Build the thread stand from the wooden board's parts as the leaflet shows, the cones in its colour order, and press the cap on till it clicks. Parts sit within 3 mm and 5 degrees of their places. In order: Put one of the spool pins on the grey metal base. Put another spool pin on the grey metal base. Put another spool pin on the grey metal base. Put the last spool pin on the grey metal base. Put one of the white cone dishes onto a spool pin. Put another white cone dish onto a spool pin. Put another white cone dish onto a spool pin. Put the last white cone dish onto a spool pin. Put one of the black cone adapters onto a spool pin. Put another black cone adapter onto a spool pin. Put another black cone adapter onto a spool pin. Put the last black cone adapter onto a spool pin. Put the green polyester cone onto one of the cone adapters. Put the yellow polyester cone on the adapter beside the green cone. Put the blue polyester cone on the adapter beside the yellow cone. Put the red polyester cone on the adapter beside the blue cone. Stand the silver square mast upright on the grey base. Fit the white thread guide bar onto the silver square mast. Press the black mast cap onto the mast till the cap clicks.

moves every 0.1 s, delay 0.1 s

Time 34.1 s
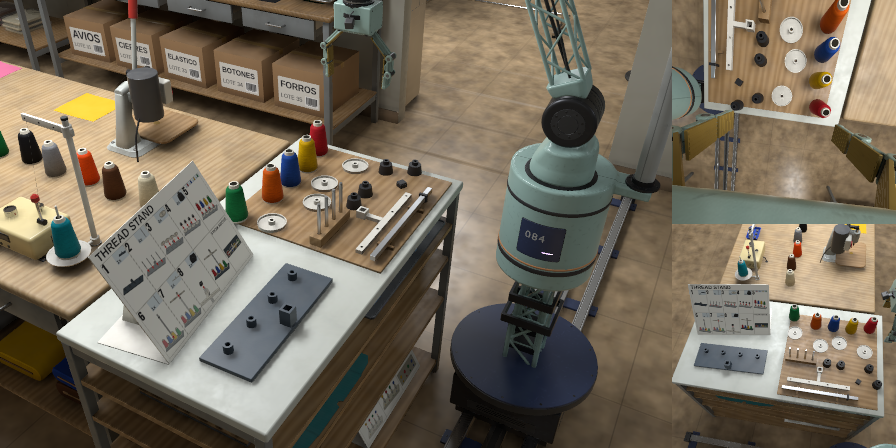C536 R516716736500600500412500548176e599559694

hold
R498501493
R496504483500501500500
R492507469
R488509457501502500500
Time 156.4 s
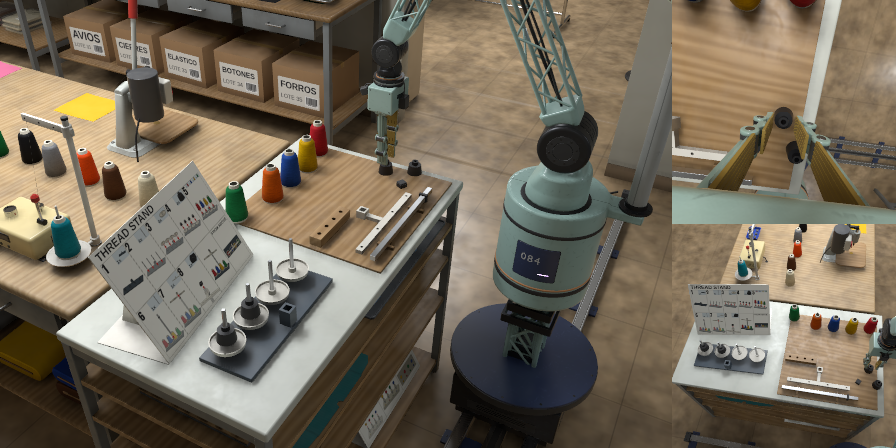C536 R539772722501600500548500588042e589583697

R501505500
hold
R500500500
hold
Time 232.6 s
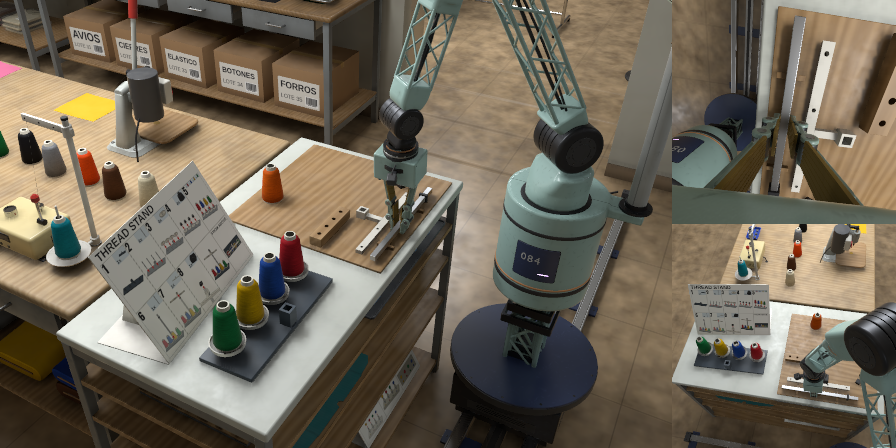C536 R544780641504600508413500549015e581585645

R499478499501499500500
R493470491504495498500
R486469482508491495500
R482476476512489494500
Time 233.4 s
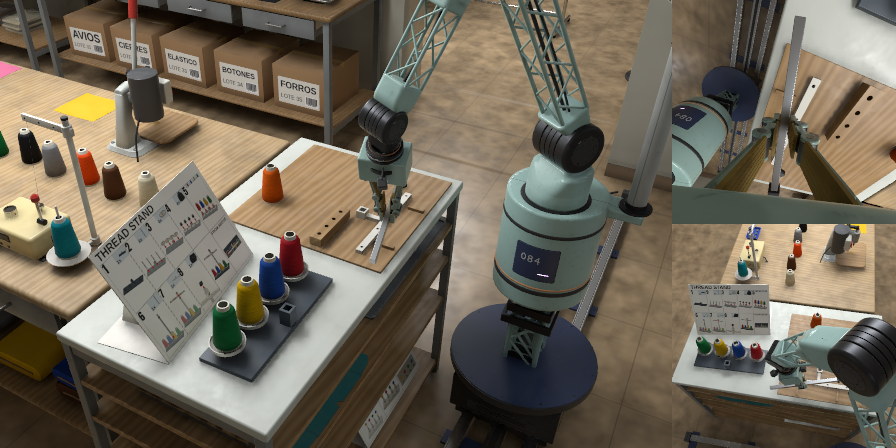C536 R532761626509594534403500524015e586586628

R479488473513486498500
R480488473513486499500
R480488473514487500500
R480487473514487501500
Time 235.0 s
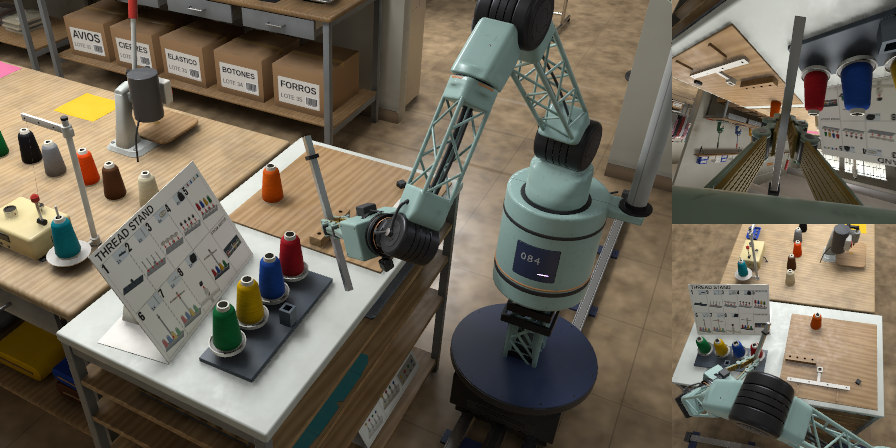C536 R496737578451541577416500446015e586613574

R480487472511485509500
R479487471511485510500
R479487472510485510500
R480487471510485511500
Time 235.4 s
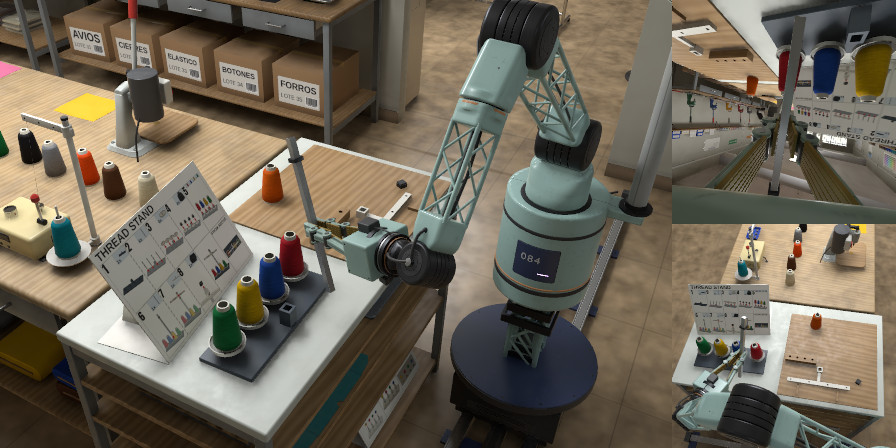C536 R487731566432522570429500430015e587619566

R480486472510485511500
R479487471509484512500
R480489472508485512500
R483498475507486511500
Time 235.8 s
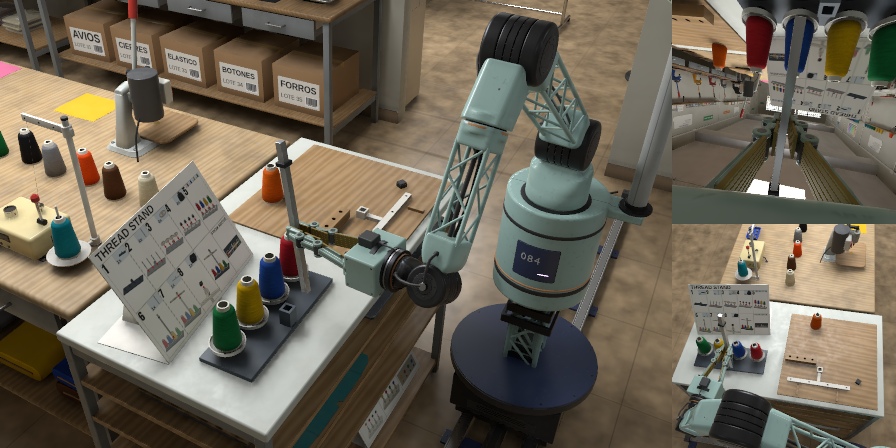C536 R478724554417501556444499417015e586625561

R485507479506488509500
R491514487504492506500
R497516495
R500512499
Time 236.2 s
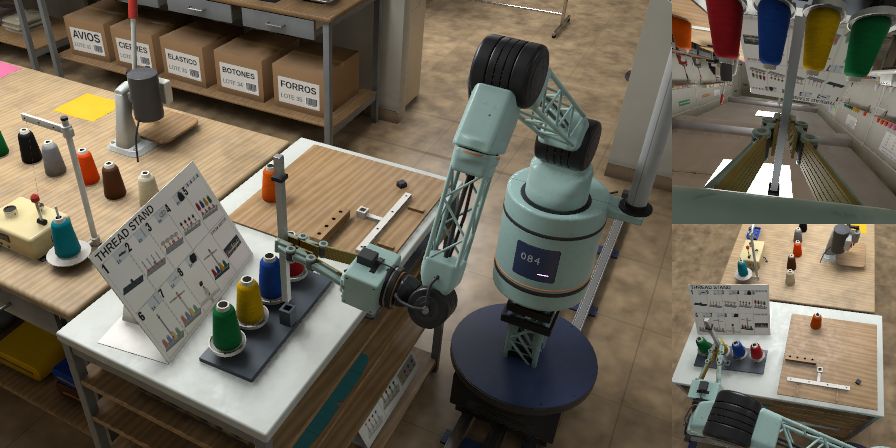C536 R474729548412490546454500411015e581634556

R500506500
hold
hold
hold
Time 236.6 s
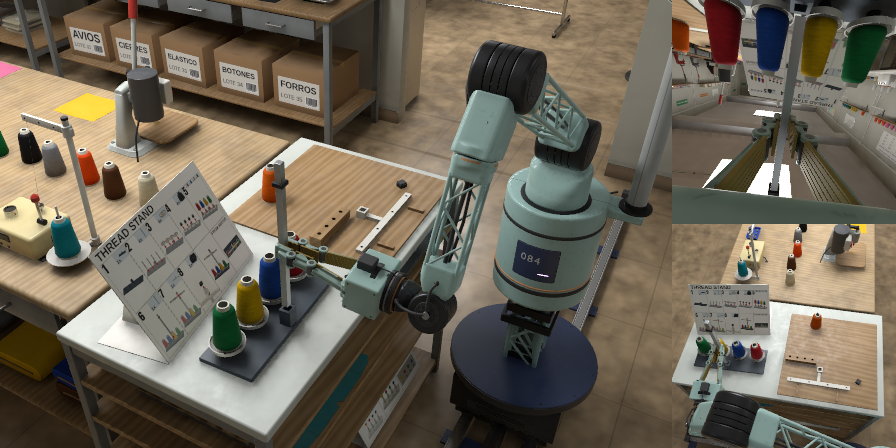C536 R474731548411491546454500411015e581634555

R501504501
R502507502
R501506501
R501505500
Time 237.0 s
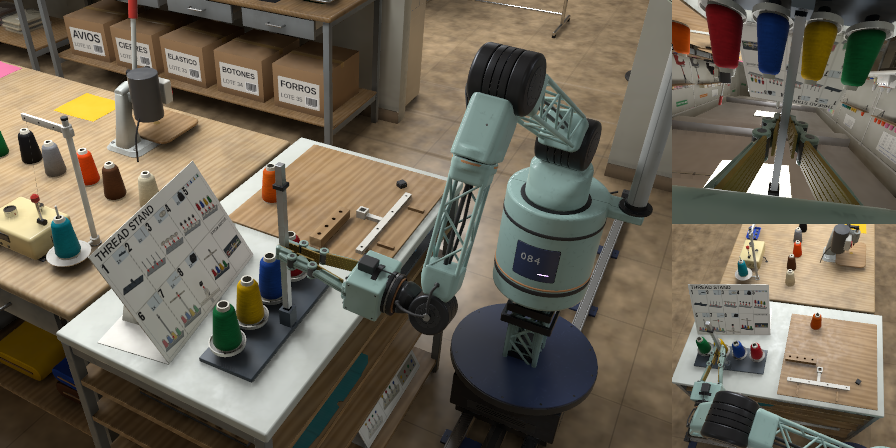C536 R475733548411491545455500411015e580636555

R500505500
R500505500
R500503500
R500501500
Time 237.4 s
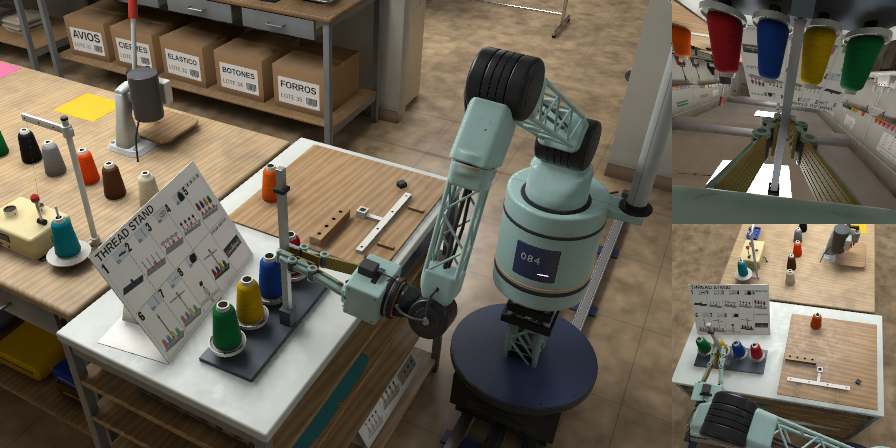C536 R475735548411491546454500411015e580637554

hold
hold
R500508500
R500516500
R500519500
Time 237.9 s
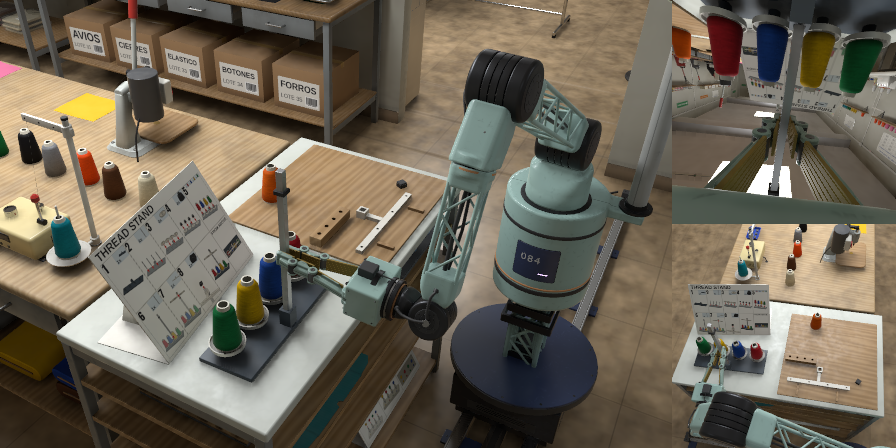C536 R475738548411491546454500411015e579640552

R500516500
R500513500
R500509500
R500506500
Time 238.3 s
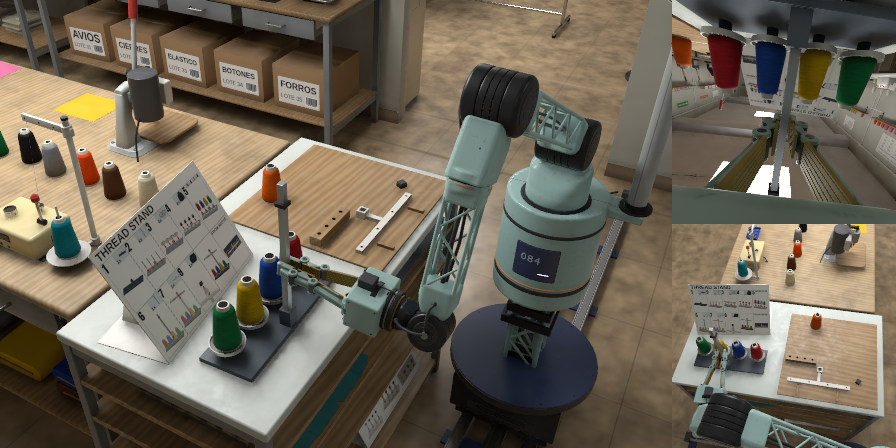C536 R475744548411491546454500411015e577645550

R500503500
hold
hold
R500502500500500500523
hold
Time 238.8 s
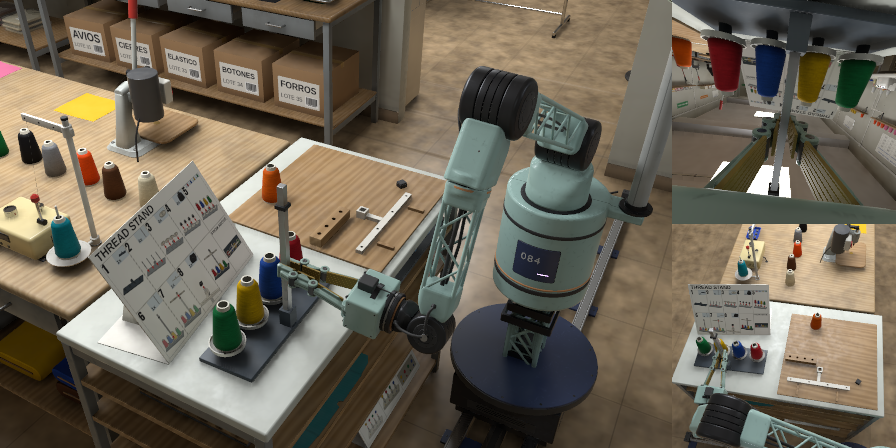C536 R475745548411491546454500411015e577645550

hold
hold
hold
hold
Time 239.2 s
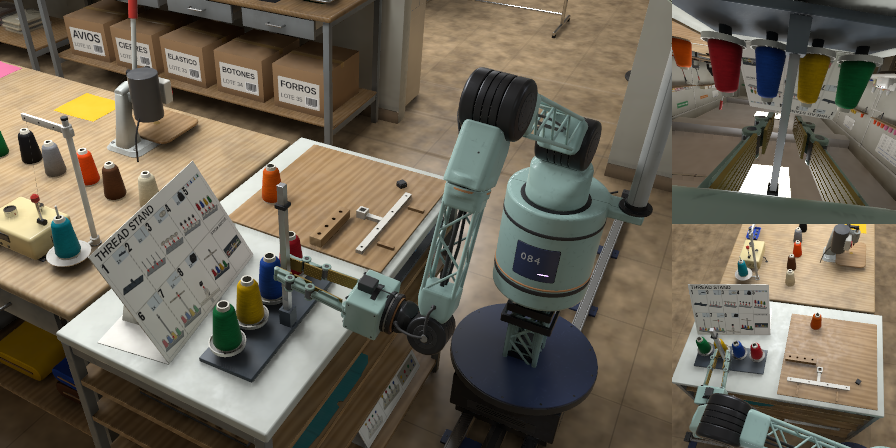C536 R475745548411491546454500411038e577645549

hold
hold
hold
hold
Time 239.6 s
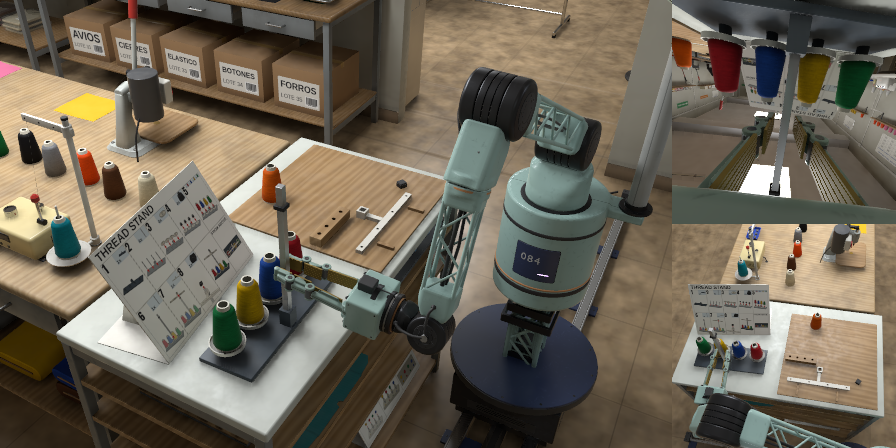C536 R475745548411491546454500411038e577645549

hold
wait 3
R509494496
R519487492500500499500
R532479491499500497500
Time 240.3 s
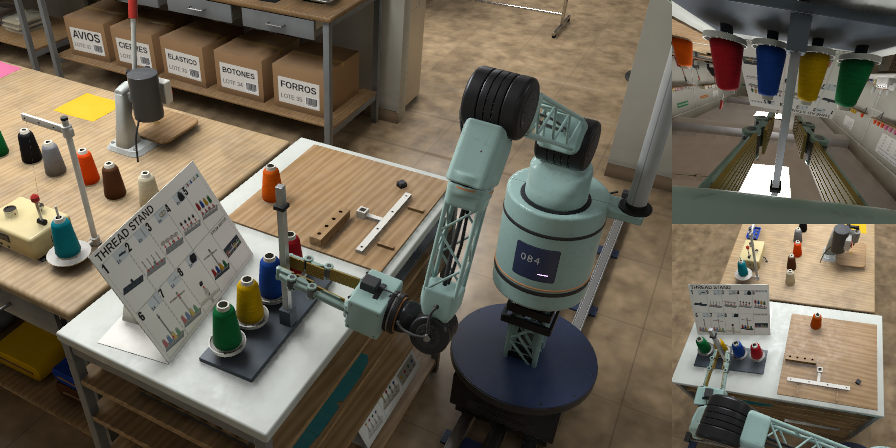C536 R479742546411491545455500411038e581642549

R538477496497501495500
R537481511495501490500
R531490528493502486500
R522497541491502484500
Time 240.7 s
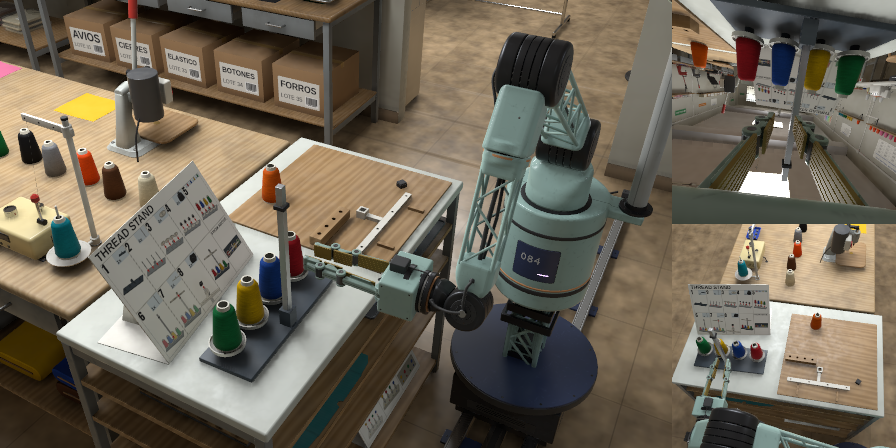C536 R494735551411505545455500411038e595623557

R515504544491502482500
R510507549491503481500
R510507549491503481512
R510507549490503481500
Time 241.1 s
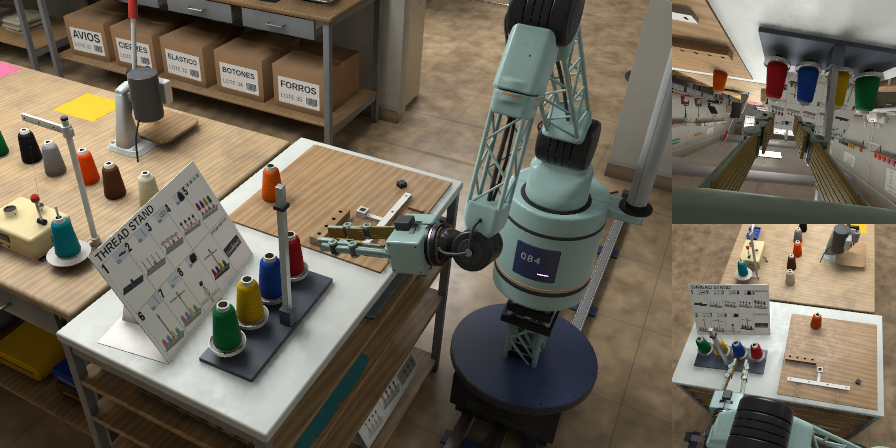C536 R500737571416532543455500411038e599603577

R510508548490502481500
R509508548491502481500
R510507549491502481500
R511507548490502481500
